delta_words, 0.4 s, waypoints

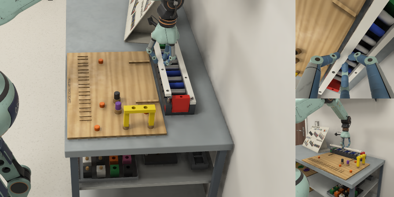R 113 992 1447, -3 100 0, 99 3 12, 22, tips 0 -22 147, 15 9 145, -15 9 145. Base. Camera 1951, 4 63 78, 100 -6 0

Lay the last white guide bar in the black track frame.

R right 5 down 8 away 1 tipaway 0 close 17t500511495i492495496m508495496 B500500500
